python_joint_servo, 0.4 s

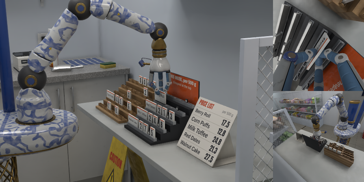R joints 2 31 1 84 0 63 -17, 580 -10 150, 3 1 -100, 96 27 3, 0, tips 0 -11 145, 4 4 145, -5 4 144. Torso joints 535. Base. Camera 193 -1664 571, 16 96 -24, 98 -17 -2
arm.servo_j([0.039, 0.538, 0.021, 1.470, 0.001, 1.102, -0.299])
arm.gripper.move(0.000)
arm.move_thumb(0.000, -0.011, 0.145)
arm.move_index(0.004, 0.004, 0.145)
arm.move_middle(-0.005, 0.004, 0.144)
torso.move(0.535)
base.move(0.000, 0.000, 0.000)

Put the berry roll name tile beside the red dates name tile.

arm.servo_j([0.039, 0.552, 0.021, 1.490, 0.001, 1.068, -0.299])
arm.gripper.move(0.003)
arm.move_thumb(0.000, -0.013, 0.145)
arm.move_index(0.006, 0.004, 0.145)
arm.move_middle(-0.007, 0.004, 0.144)
